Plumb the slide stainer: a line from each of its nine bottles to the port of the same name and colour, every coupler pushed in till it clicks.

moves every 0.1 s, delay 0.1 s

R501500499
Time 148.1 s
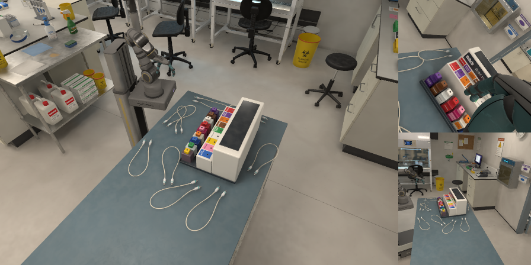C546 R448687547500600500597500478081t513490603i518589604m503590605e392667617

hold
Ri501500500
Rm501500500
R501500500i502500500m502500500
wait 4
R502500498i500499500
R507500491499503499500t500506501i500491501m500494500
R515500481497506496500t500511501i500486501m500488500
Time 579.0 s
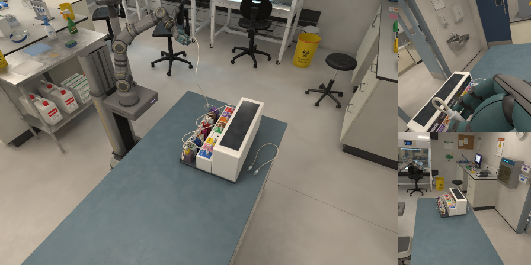C546 R482650568588546489479517404009t513528604i520549605m506549605e378665590

R500498504502501498500
R500497511504503495500
R500493523508506491500
R499491534511509488500
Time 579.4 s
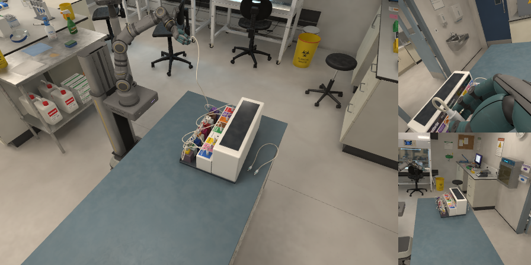C546 R482650569588546489479518404009t513528604i520549605m506549605e378666590

R497489542513511485500
R494488546514513483500t503516494
R490488547515513482500
R486488547515514482500
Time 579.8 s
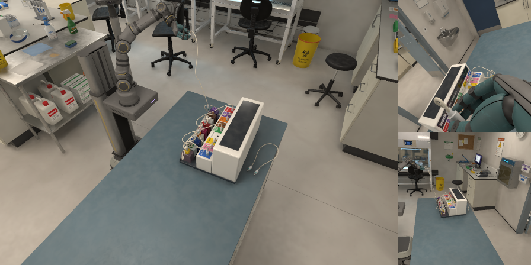C546 R482646579592535485473532409009t513528604i520549605m506549605e382666593

R483489545514513482500
R482490542513512483500
R484492533511510486500
R487494523508507489500
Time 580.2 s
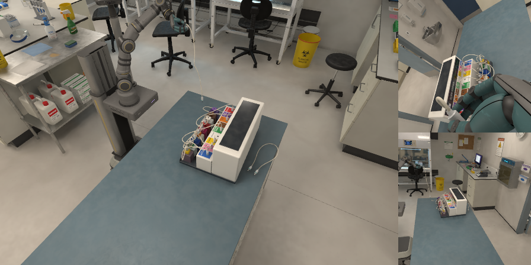C546 R477642596595518475469553421008t514528604i520549606m506549605e386668597

R492497512
R496498505502502497500
hold
hold
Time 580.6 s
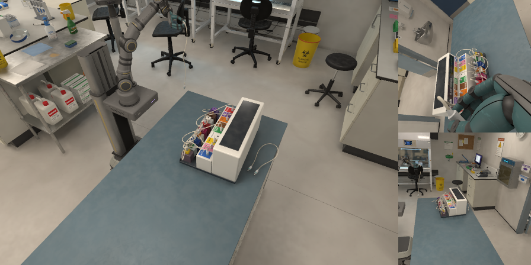C546 R473640602595511470470562427008t514528604i520549606m506549605e388668599

hold
R500500498
hold
hold
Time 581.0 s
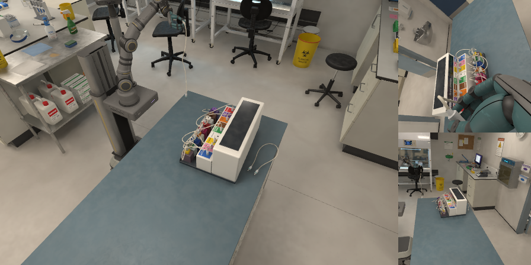C546 R473640602595511469469562428008t514528604i520549606m506549605e388668600

hold
hold
Rt501516494
hold
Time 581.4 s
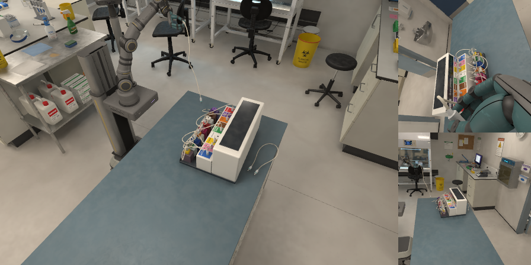C546 R473640602595511469469562428008t514528604i520549606m506549605e388668600

hold
hold
hold
hold
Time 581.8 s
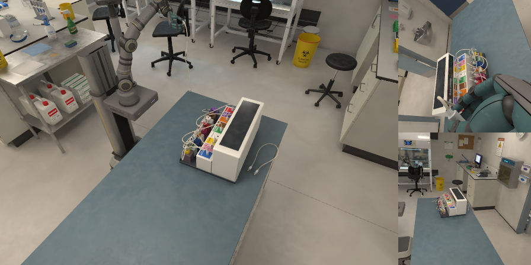C546 R473640602595511469469562428008t514528604i520549606m506549605e388668600

hold
hold
hold
hold
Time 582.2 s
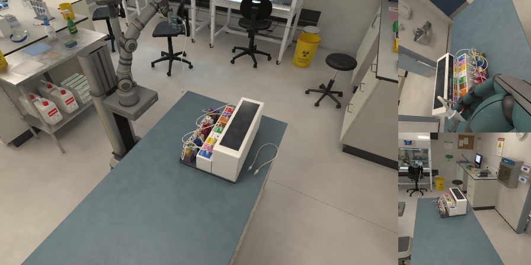C546 R473640602595511469469562428008t514528604i520549606m506549605e388668600

hold
B498498500
B491493500
B481484500
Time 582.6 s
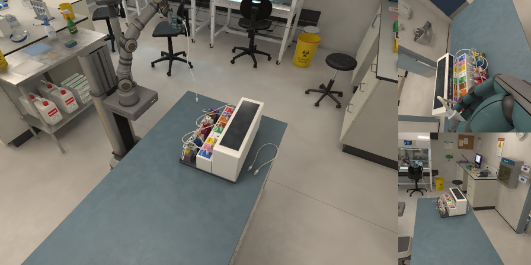C546 R473640602595511469469562428008t514528604i520549606m506549605e388668599

B470475500
B461467500
B453462500
B448458500
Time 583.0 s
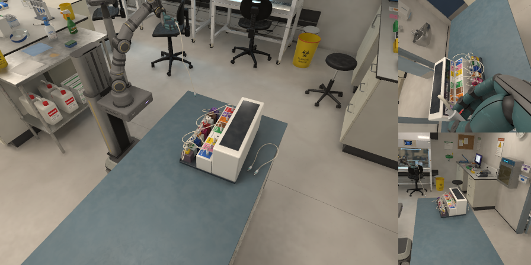C546 R460640600595511469469562428008t514528604i520549606m506549605e374668597

B447457499
B448457499
Rt500515495 B452460500
B458465500
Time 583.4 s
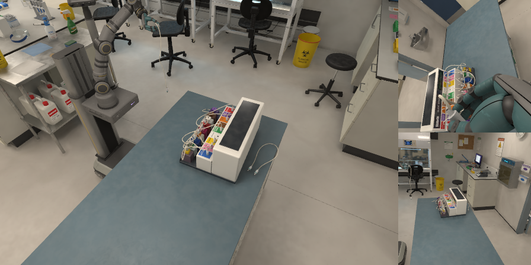C546 R433640595594511469469562428008t514528604i520549606m506549605e348668593

B467472500
B476481500
B488490500
hold
